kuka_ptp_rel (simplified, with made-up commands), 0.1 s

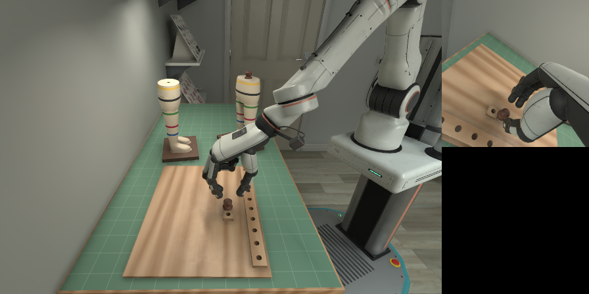R joints -9 22 109 -61 29 71, 699 39 83, 3 0 -100, 91 -42 3, 35, tips 21 38 177, 33 95 178, 9 94 178, -14 57 94, -30 55 85. Torso joints 531. Base. Camera 911 464 492, -34 -79 -50, -92 39 1

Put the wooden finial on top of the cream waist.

PTP_REL {A1 -0.07, A2 1.03, A3 0.10, A4 -2.12, A5 -0.60, A6 2.69}
GRIP(35.1)
